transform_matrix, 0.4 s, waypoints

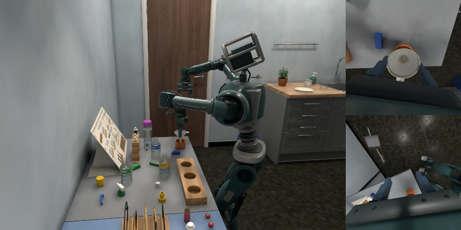R 461 -237 254, 1 0 -100, -96 -29 -1, 65. L 385 28 109, 0 -3 -100, 27 -96 2, 76. Base. Camera -165 1419 753, 38 -87 -33, -92 -40 1
right matrix: 0.295 -0.956 0.007 0.461 -0.956 -0.295 -0.003 -0.237 0.004 -0.005 -1.000 0.254; gripper: 0.065
left matrix: 0.962 0.274 -0.002 0.385 0.274 -0.961 -0.026 0.028 -0.009 0.024 -1.000 0.109; gripper: 0.076
base: 0.000 0.000 0.000

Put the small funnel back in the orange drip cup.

left matrix: 0.962 0.275 -0.002 0.385 0.275 -0.961 -0.026 0.029 -0.010 0.025 -1.000 0.098; gripper: 0.073
